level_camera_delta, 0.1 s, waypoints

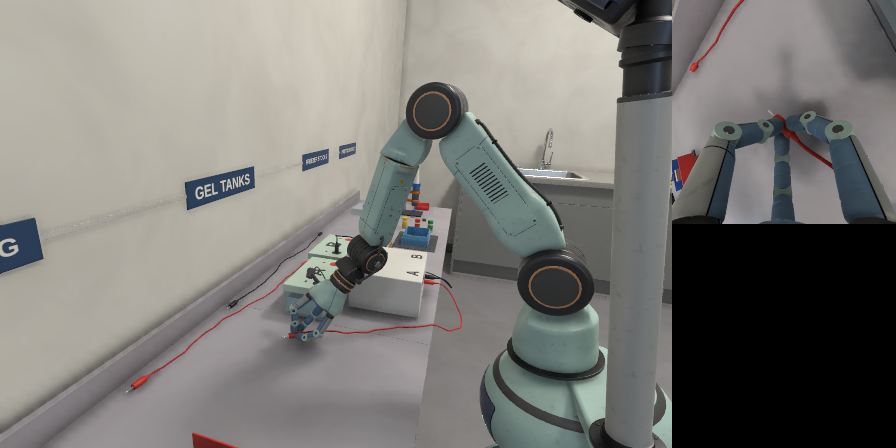R -77 506 782, -63 77 -12, 75 64 14, 8, tips 0 -10 142, 12 4 143, -12 4 143. Base. Camera 542, 1 29 96, 100 -3 0

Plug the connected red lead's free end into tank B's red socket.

R500490500499500500492t500502500i488497494m513496494 B500500500
